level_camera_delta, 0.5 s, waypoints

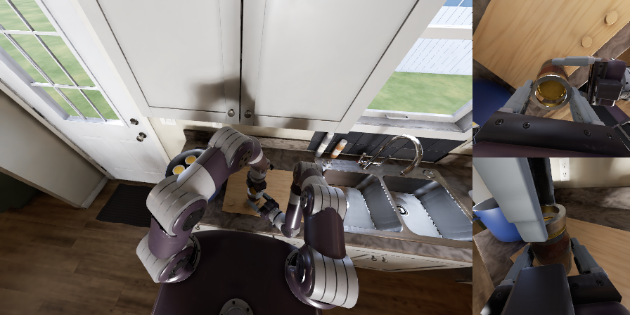R 103 791 356, -59 26 76, 79 0 61, 75. L 91 725 368, -1 100 1, 43 1 -90, 71. Base. Camera 906, 0 78 62, 100 0 0

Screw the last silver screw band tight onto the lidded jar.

R499499500501500500475 L503517500500500499480
